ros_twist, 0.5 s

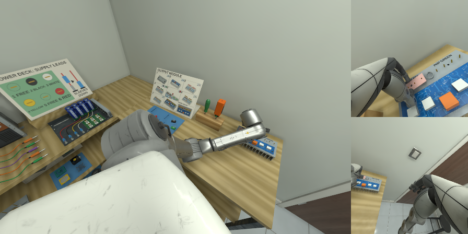R 560 -48 405, 0 0 -100, 100 0 0, 104, tips 9 -10 133, 25 112 135, 7 113 135, -11 113 131. L 723 291 54, 7 -4 -100, -90 -44 -5, 10, tips 17 -32 123, 18 -69 124, 7 -48 70, -11 -46 62. Base. Head 63 45. Camera 93 73 661, 32 63 -70, 89 -46 0

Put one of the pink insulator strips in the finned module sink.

right_twist: {linear: {x: 0.000, y: 0.000, z: 0.000}, angular: {x: 0.00, y: 0.00, z: 0.00}}
right_gripper: {position: 0.104}
right_thumb: {thumb_x: 0.000, thumb_y: 0.000, thumb_z: 0.000}
right_index: {index_x: 0.000, index_y: 0.000, index_z: 0.000}
right_middle: {middle_x: 0.000, middle_y: 0.000, middle_z: 0.000}
right_ring: {ring_x: 0.000, ring_y: 0.000, ring_z: 0.000}
left_twist: {linear: {x: 0.000, y: 0.000, z: 0.000}, angular: {x: 0.00, y: 0.00, z: 0.00}}
left_gripper: {position: 0.014}
left_thumb: {thumb_x: -0.002, thumb_y: 0.015, thumb_z: 0.002}
left_index: {index_x: -0.002, index_y: -0.018, index_z: 0.005}
left_middle: {middle_x: 0.000, middle_y: 0.000, middle_z: 0.000}
left_ring: {ring_x: 0.000, ring_y: 0.000, ring_z: 0.000}
cmd_vel: {linear: {x: 0.000, y: 0.000}, angular: {z: 0.000}}
head: {pan: 0.00, tilt: 0.00}
